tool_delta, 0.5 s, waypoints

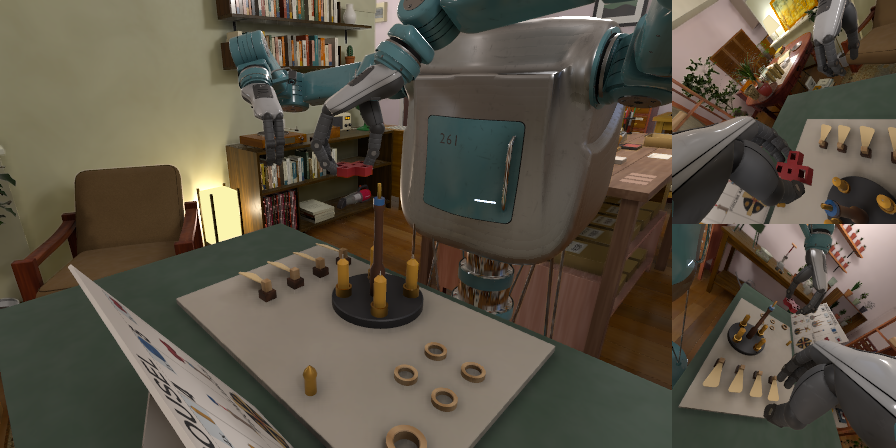R -126 152 780, 0 100 0, 30 0 -95, 35, tips 15 22 124, 21 72 125, 4 72 125. L 19 126 579, 0 100 -1, 99 0 13, 36, tips 16 -21 124, 23 -71 125, 7 -72 125. Base. Camera 382, -1 36 93, 100 2 0

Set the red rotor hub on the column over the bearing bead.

R500500500500500500501t500500500i500499500m500500500 L508543509500501518485t501489498i500505499m499505499
